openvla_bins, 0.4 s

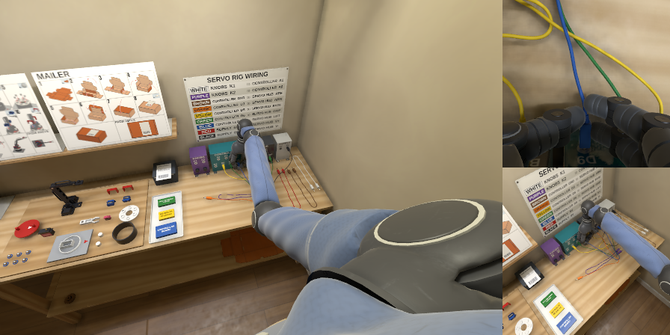R -67 -10 1268, -14 72 68, -96 7 -27, 0, tips 0 -12 175, 15 7 176, -15 14 177. Base. Head -34 45. Camera 944, 0 -70 -71

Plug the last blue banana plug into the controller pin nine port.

127 125 130 128 128 128 0 128 128 128 128 128 128 128 128 128 128 128 128 128 128
